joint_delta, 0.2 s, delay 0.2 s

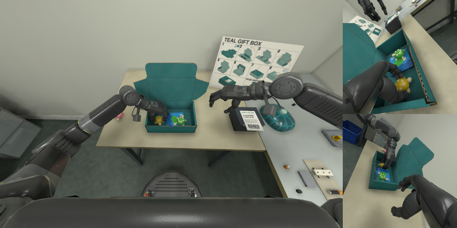R joints 66 74 -65 120 100 -48 -23, 410 -215 153, 9 15 -99, 49 86 17, 53, tips 15 12 124, 24 81 126, 6 81 126, -10 40 66, -21 40 59. L joints 46 34 -52 103 71 -70 -27, 430 66 21, 0 0 -100, -21 98 0, 35, tips 15 -19 124, 24 -68 124, 7 -71 126, -10 -43 56, -22 -42 51. Torso joints 277. Base. Head 0 52. Camera 91 -1 557, 57 0 -82, 0 -100 0

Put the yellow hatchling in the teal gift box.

R500500500500500499500500t500500500i500500500l500500500 L498500498499498500500508t500504500i500495501m500496500r500500500l500500500 B500500500
